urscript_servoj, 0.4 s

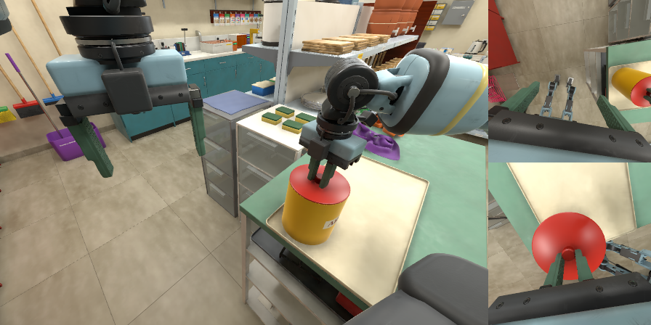R joints 142 65 -103 118 -76 94 -50, 423 -318 182, 1 -1 -100, -98 -22 -1, 22. L joints 150 10 -91 84 -57 98 -104, 432 -7 327, 0 0 -100, 0 -100 0, 110. Torso joints 417. Base. Camera 188 -34 478, 73 -31 -61, -39 -92 0
servoj([2.4815, 1.1373, -1.8013, 2.0675, -1.3234, 1.6490, -0.8706]) # right
rq_move(204) # right
servoj([2.6110, 0.1753, -1.5849, 1.4708, -0.9943, 1.7111, -1.8071]) # left
rq_move(0) # left
set_torso([0.417])
set_base([0.000, 0.000, 0.0000])

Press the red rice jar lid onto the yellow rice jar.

servoj([2.4925, 1.1302, -1.7848, 2.0498, -1.2963, 1.6753, -0.8742]) # right
rq_move(255) # right
set_base([0.000, 0.000, -0.0002])
